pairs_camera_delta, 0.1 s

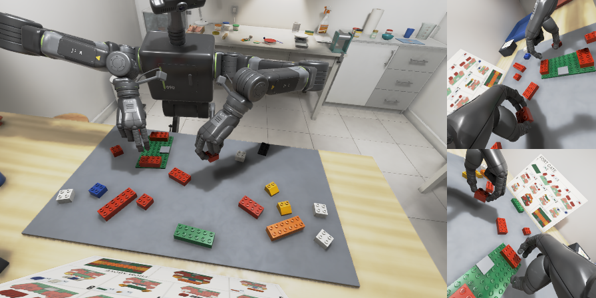R -251 -24 657, -5 74 67, 30 65 -70, 44, tips 15 17 124, 23 76 125, 6 76 125, -10 40 64, -22 39 58. L -37 8 625, -6 74 68, 81 -36 46, 27, tips 15 -27 124, 24 -68 125, 7 -68 125, -10 -43 56, -22 -42 51. Base. Camera 525, 5 -74 -68

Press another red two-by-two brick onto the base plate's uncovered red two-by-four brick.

R: position x=-17 y=-21 z=+17 rotation rx=+0.9 ry=-11.4 rz=-10.4 grip=+1 thumb thumb_x=+0 thumb_y=+0 thumb_z=+0 index index_x=+0 index_y=+0 index_z=+1 middle middle_x=+0 middle_y=+0 middle_z=+0 ring ring_x=+0 ring_y=+0 ring_z=+2 little little_x=+0 little_y=+0 little_z=+2 | L: position x=-41 y=-9 z=+6 rotation rx=-0.3 ry=+5.5 rz=+5.1 grip=-15 thumb thumb_x=+1 thumb_y=-16 thumb_z=-4 index index_x=-2 index_y=+6 index_z=-1 middle middle_x=+0 middle_y=+8 middle_z=-3 ring ring_x=+0 ring_y=+0 ring_z=+0 little little_x=+1 little_y=+1 little_z=+0 | base forward=+0 left=+0 turn_left=+0.0
